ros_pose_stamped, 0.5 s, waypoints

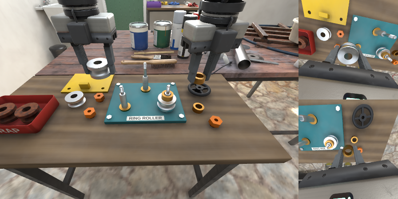R 394 -129 928, 0 0 -100, 21 -98 0, 31. L 417 132 936, 0 0 -100, -3 -100 0, 56. Base. Head 0 43. Camera 123 0 1099, 73 0 -68, 0 -100 0
right_pose: {position: {x: 0.3942, y: -0.1288, z: 0.9285}, orientation: {x: 0.994, y: 0.108, z: 0.000, w: 0.001}}
right_gripper: {position: 0.0308}
left_pose: {position: {x: 0.4173, y: 0.1317, z: 0.9362}, orientation: {x: -1.000, y: 0.014, z: -0.001, w: 0.001}}
left_gripper: {position: 0.0556}
base: {forward: 0.0000, left: 0.0000, turn_left: 0.000}
head: {pan: -0.001, tilt: 0.752}

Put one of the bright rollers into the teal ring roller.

right_pose: {position: {x: 0.3941, y: -0.1288, z: 0.9288}, orientation: {x: 0.994, y: 0.108, z: 0.000, w: 0.001}}
right_gripper: {position: 0.0000}
left_pose: {position: {x: 0.3904, y: 0.0770, z: 0.9310}, orientation: {x: -0.999, y: 0.040, z: -0.001, w: 0.001}}
left_gripper: {position: 0.0452}
